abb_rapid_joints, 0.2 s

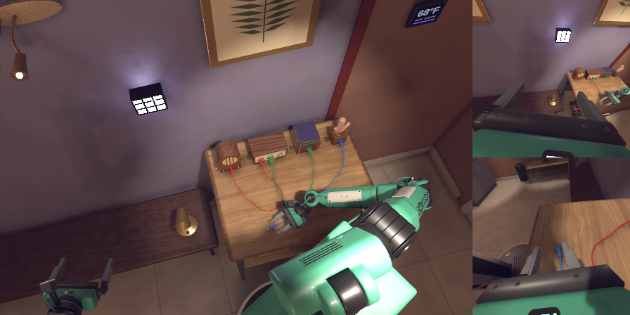R joints -1 49 -48 92 -72 31 -95, 362 -204 870, 19 77 -60, 97 -25 -1, 44. L joints -1 70 27 129 -87 64 -9, 501 366 1445, 68 -52 -53, -64 -76 -8, 110. Torso joints 929. Base. Camera 92 154 2381, 37 -26 -89, -64 -77 -5
T_ROB_R: MoveAbsJ [-1.1,49.0,-48.4,92.0,-71.6,30.5,-94.5], vmax, fine, tool0;
T_ROB_R: g_MoveTo 44.2;
T_ROB_L: MoveAbsJ [-1.4,69.7,27.1,128.8,-87.2,64.0,-9.3], vmax, fine, tool0;
T_ROB_L: g_MoveTo 110.0;
Set_torso [928.8];
Set_base [0.0,0.0,0.0];

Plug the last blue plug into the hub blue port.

T_ROB_R: MoveAbsJ [0.2,46.9,-48.4,88.8,-71.2,32.2,-96.0], vmax, fine, tool0;
T_ROB_R: g_MoveTo 27.2;
T_ROB_L: MoveAbsJ [-1.3,69.8,27.0,128.7,-87.2,64.0,-9.4], vmax, fine, tool0;
